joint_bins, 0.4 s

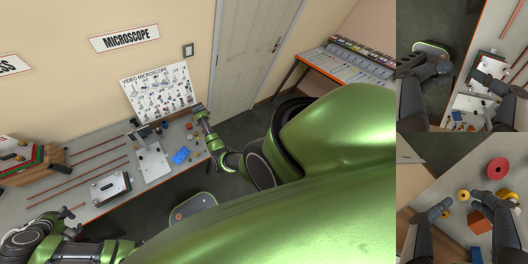R joints 9 16 78 -16 -57 -154, 621 -332 41, 0 0 -100, -86 50 0, 33, tips 0 -26 145, 12 24 147, -12 24 147. L joints 51 -12 135 24 -90 148, 319 442 188, 0 0 -100, 98 21 0, 30, tips 0 24 130, 12 -23 131, -12 -23 131. Torso joints 688. Base. Camera 93 -33 879, 46 -26 -85, -49 -87 0

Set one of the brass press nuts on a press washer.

128 128 124 127 132 130 67 128 128 128 128 128 128 128 128 128 128 128 128 128 128 128 62 128 128 128 128 128 128 128 128 128 128 128 128 128
